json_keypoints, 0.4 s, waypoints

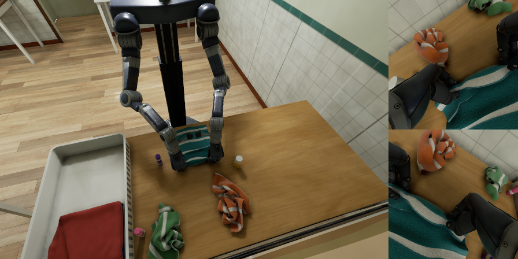R 622 -73 818, -14 18 -97, 99 1 -14, 3, tips 16 28 125, 20 45 124, 4 47 124, -13 47 122, -28 49 109. L 622 78 818, -14 -17 -97, -99 0 14, 5, tips 15 -31 125, 21 -50 125, 4 -51 126, -13 -47 122, -28 -49 109. Base. Camera 1046 -119 1733, -58 15 -80, 26 97 -1
{"right": {"points": [639.1, -94.9, 934.9, 610.9, -73.4, 819.6, 633.5, -73.2, 816.4], "thumb": [15.5, 28.0, 124.6], "index": [20.3, 44.7, 123.6], "middle": [3.8, 46.8, 123.7], "ring": [-12.9, 47.3, 121.9], "little": [-27.9, 49.4, 109.5]}, "left": {"points": [638.7, 98.7, 934.5, 609.5, 77.8, 819.3, 633.8, 77.7, 815.8], "thumb": [14.7, -30.8, 124.9], "index": [20.8, -49.8, 125.3], "middle": [4.1, -50.9, 125.7], "ring": [-12.9, -47.0, 122.2], "little": [-28.0, -49.0, 108.7]}, "base": [0.0, 0.0, 0.000]}

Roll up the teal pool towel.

{"right": {"points": [638.8, -96.1, 933.2, 613.0, -75.1, 817.5, 632.9, -75.0, 814.8], "thumb": [18.6, 63.5, 110.6], "index": [18.4, 30.5, 116.5], "middle": [4.6, 39.2, 120.5], "ring": [-12.8, 47.8, 121.8]}, "left": {"points": [638.6, 98.8, 933.5, 612.7, 77.8, 817.8, 632.5, 77.7, 815.1], "thumb": [18.8, -65.3, 110.0], "index": [19.0, -32.4, 117.3], "middle": [5.2, -42.0, 120.7], "ring": [-12.8, -47.3, 121.9], "little": [-27.9, -49.5, 109.2]}, "base": [-0.2, 0.1, 0.000]}
